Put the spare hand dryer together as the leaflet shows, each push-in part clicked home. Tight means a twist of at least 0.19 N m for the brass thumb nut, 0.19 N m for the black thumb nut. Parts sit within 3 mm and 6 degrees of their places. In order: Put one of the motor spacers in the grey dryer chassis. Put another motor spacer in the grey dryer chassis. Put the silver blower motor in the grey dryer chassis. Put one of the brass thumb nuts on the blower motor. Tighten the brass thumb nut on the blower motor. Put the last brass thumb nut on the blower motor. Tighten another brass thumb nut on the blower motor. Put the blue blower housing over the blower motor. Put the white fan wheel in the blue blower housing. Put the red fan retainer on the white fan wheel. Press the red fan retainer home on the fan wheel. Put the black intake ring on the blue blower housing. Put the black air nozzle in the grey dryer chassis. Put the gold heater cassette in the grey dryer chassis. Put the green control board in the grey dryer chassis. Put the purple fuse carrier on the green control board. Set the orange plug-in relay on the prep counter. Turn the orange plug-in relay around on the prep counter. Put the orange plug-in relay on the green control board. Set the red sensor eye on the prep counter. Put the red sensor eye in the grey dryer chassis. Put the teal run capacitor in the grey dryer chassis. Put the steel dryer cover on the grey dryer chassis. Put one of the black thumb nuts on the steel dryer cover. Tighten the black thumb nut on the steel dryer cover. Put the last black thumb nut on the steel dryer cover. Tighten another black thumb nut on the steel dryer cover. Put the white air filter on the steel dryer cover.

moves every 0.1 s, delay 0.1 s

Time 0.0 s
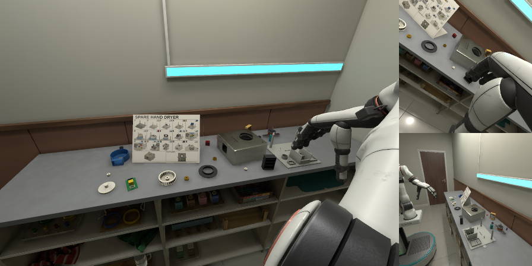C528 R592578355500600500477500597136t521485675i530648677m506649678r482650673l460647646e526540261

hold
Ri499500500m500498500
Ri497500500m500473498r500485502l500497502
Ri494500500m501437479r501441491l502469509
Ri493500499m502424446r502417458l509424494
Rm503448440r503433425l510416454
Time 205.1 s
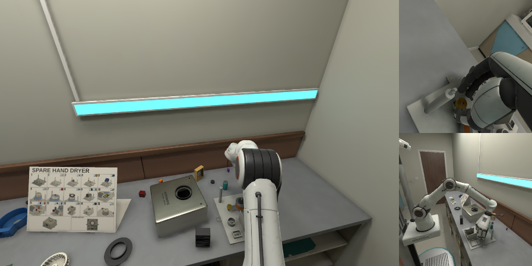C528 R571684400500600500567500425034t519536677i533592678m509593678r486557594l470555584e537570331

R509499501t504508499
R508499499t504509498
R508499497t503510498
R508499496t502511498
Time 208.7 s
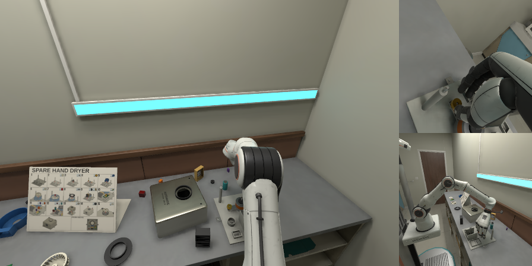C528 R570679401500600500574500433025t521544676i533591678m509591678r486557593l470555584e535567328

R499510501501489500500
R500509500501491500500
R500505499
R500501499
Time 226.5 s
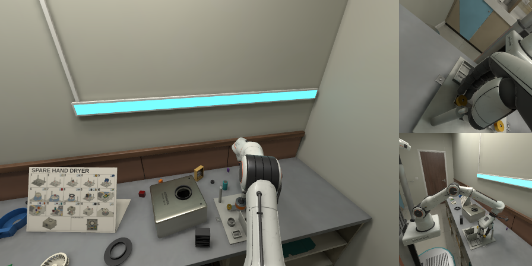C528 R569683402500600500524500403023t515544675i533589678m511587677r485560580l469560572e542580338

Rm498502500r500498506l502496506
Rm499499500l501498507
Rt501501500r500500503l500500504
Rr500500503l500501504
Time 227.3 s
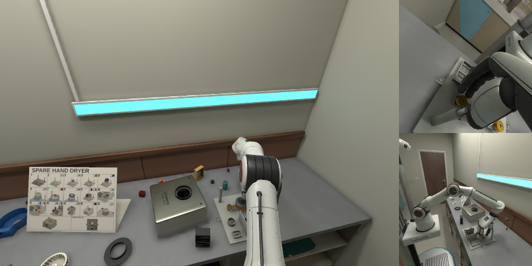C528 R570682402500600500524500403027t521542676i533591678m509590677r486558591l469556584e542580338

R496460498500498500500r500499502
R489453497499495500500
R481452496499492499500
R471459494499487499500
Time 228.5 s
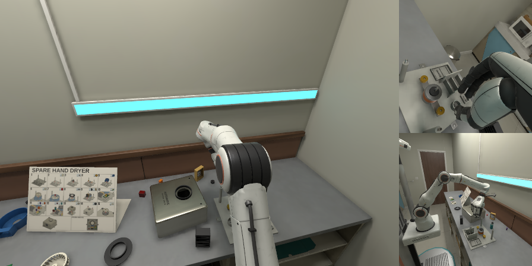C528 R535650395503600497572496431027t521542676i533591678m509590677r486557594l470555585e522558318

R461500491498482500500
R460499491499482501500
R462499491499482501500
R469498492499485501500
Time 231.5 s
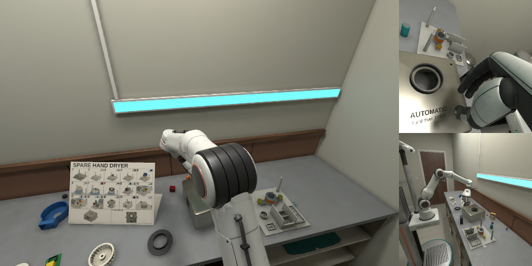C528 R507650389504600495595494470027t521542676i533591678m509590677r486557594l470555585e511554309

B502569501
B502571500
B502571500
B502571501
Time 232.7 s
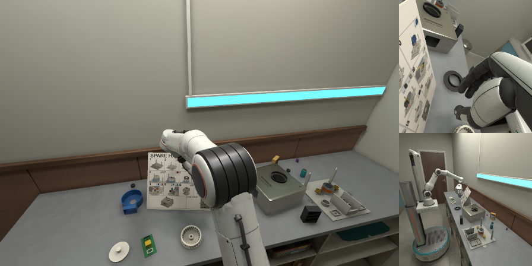C528 R508650389505600495595494470027t521542676i533591678m509590677r486557594l470555585e512554309

B501550501
B501545501
B501540500
B501534500
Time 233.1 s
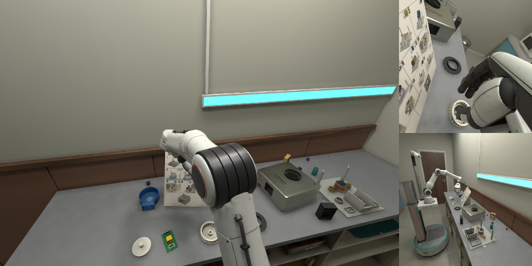C528 R508650389505600495595494470027t521542676i533591678m509590677r486557594l470555585e514554309

B501527500
B501521500
B501514500
B500507501
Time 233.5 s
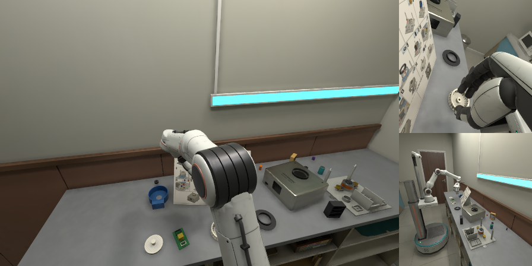C528 R508650389505600495595494470027t521542676i533591678m509590677r486557594l470555585e512554309

hold
hold
hold
hold
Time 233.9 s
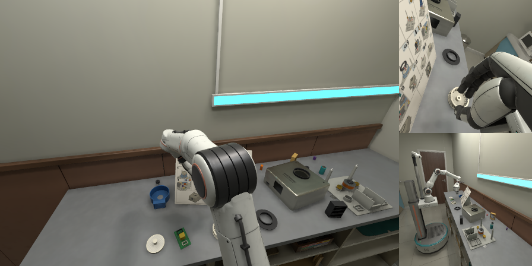C528 R508650389504600495595494470027t521542676i533591678m509590677r486557594l470555585e511554309

hold
hold
R501490499t500494500i500506500m500506500
R499481500500499500500t500488500i500511500m500512500
R491477503500495500500t500484500i500515500m500516500
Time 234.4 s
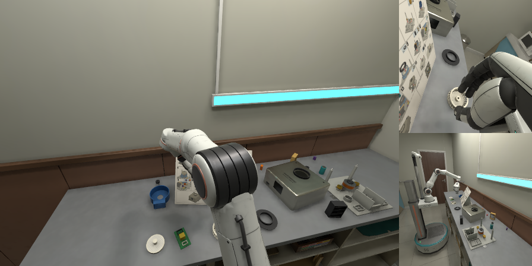C528 R507647389504600495595494470034t521539676i533594678m509594677r486557594l470555585e511554308

R482480507499491500500t500483500i500517500m500517500
R474487511498488500500t500483500i500517500m500517500
R469493513498486500500t500483500i500517500m500517500
R467496513499485500500t501483500i500516500m500516500
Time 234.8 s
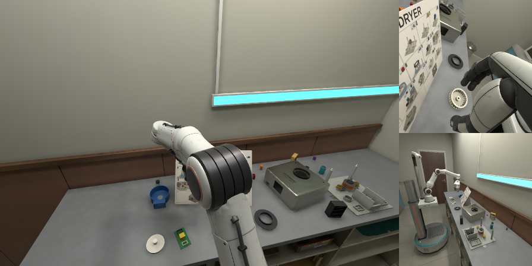C528 R498640393505600493599494484078t521517676i533616678m509617678r486557594l470555585e509554308

R467496513499484501500t501483500i500516500m500516500
R468495513499484501500t500485500i500514500m500514500
R468495514499485501500
R467496514499485502500t500496500
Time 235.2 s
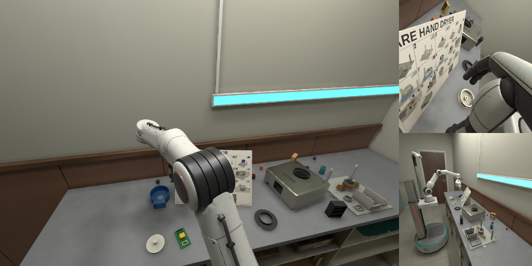C528 R484638399507599492599494508120t521496676i533637678m509637678r486557594l470555585e502558310

R467496514499484502500
R467495514499484501500
R468495514499485501500
R468497513499485502500
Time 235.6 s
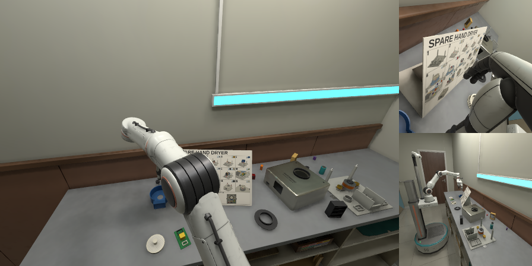C528 R469637406508599491595495531124t521494676i533639678m509639678r486557594l470555585e496563313

R468498513499485502500
R468502514499484502500
R469509514499485502500
R472521512499487502500
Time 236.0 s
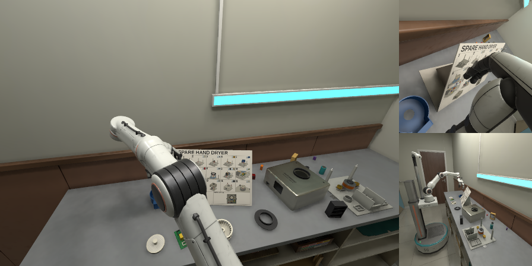C528 R454637412509599490585498553124t521494676i533639678m509639678r486557594l470555585e489569316

R477532510499489502500
R486539506500493502500
R493542503501496502500
R498544500
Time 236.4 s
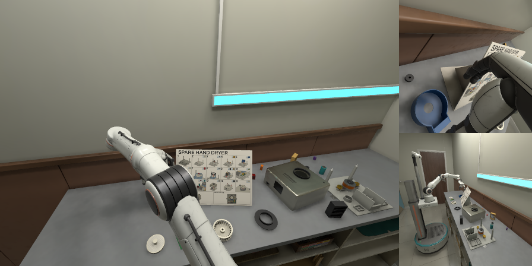C528 R445654416510599489576500564124t521494676i533639678m509639678r486557594l470555585e484577319

R500544499
R501542499
R502537499
R502526500
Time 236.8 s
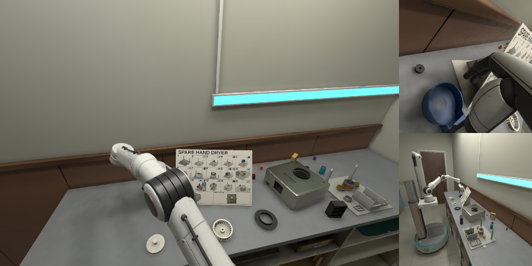C528 R445673416509599489576500565124t521494676i533639678m509639678r486557594l470555585e482581321

R502517500
R501508499
hold
hold
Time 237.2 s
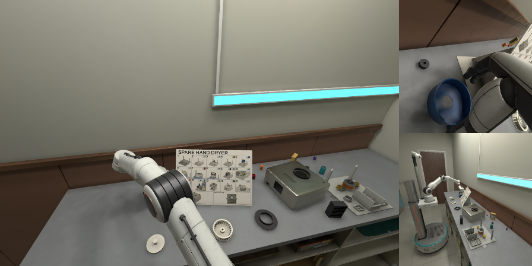C528 R445678416509599490576500565124t521494676i533639678m509639678r486557594l470555585e482583322

R502499499
hold
R501500500
R499504503
R498510506
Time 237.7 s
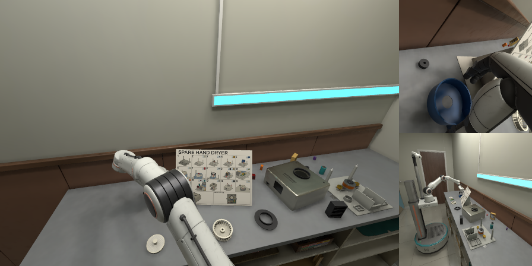C528 R445678416509599490576500565124t521494676i533639678m509639678r486557594l470555585e482583322

R499514505
R500513503
R501510500
R501507499
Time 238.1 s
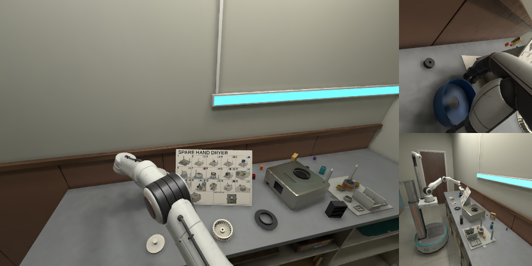C528 R444683418509599489576500564124t521494676i533639678m509639678r486557594l470555585e480588324

R501504499
hold
hold
Rt500504500i500498500m499497500
Rt500506500i500496500m499495500
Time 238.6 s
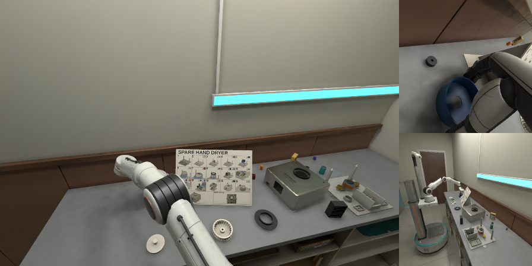C528 R444686418509599490576500565122t521495676i533638678m509638678r486557594l470555585e480588325

Rt500506500i500496500m500495500
Rt500506500i500496500m500495500
Rt500506500i500496500m500495500
Rt500505500i500496500m500495500
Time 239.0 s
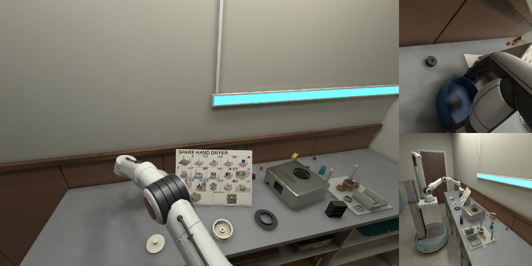C528 R444686418509599490576500565109t522502677i533633678m509632678r486557594l470555585e480588325

Rt500505500i500496500m500495500
Rt499500500i500496500m500500501
Rt500506500i500498500m500498500
Rt500519501i500493501m500492500r500501497l500501497
Rt501531499i499488501m500485499r500500496l501500496
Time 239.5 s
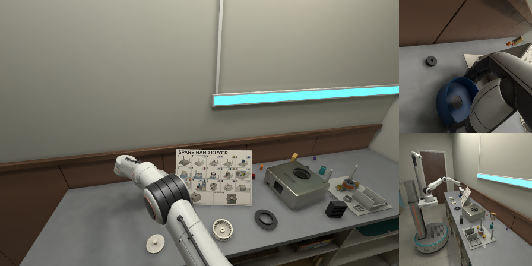C528 R444686418509599490576500565105t521504676i533630678m509630678r486557594l470555585e480588325

Rt502534498i499484500m500483498r500500496l501501496
Ri499483500m500482498r500500496l501501496
Rr500500496l501501496
Rr500501496l501501497
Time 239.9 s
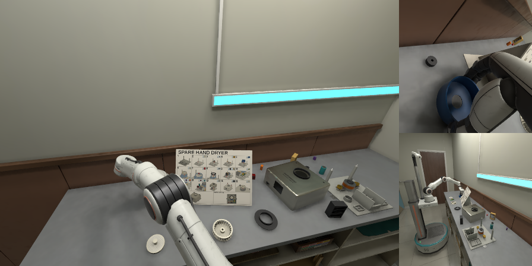C528 R444686418509599490576500565101t521507677i534629678m509629678r486557589l470556580e480588325

Rr500501496l500501497
hold
R501498499r500501496l500501497
R501492499
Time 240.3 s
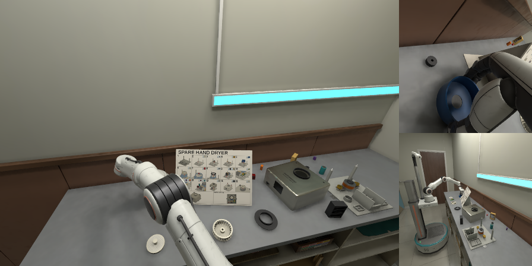C528 R444686418509599490576500565101t522507677i534629678m509629678r486558584l470558576e480588325

R501484499r500501497l500501497
R502472499r499502498
R502461498
R502451495
